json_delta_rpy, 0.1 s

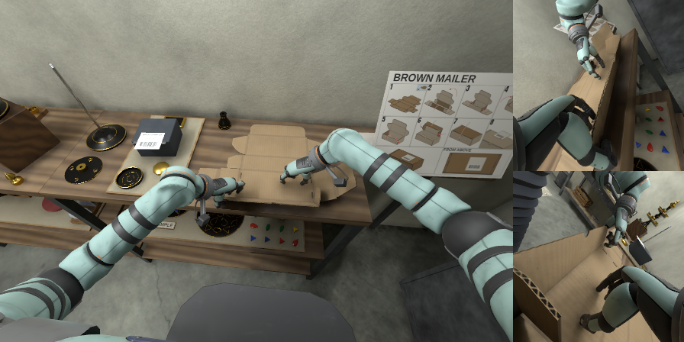R 480 -61 15, 7 1 -100, -2 100 1, 28, tips 12 12 104, 13 69 105, 5 36 62. L 408 120 11, 7 -7 -99, -72 69 -11, 25, tips 13 -13 91, 13 -66 91, 5 -37 63. Base. Head 6 50. Camera 98 10 578, 59 7 -80, 10 -99 0

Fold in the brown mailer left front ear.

{"right": {"position": {"x": -0.2, "y": -3.4, "z": -0.1}, "grip": 0.60, "thumb": {"thumb_x": 0.7, "thumb_y": -1.3, "thumb_z": -0.3}, "index": {"index_x": 0.3, "index_y": 1.2, "index_z": -0.7}}, "left": {"position": {"x": 0.3, "y": -1.4, "z": -0.5}, "grip": 0.32}}
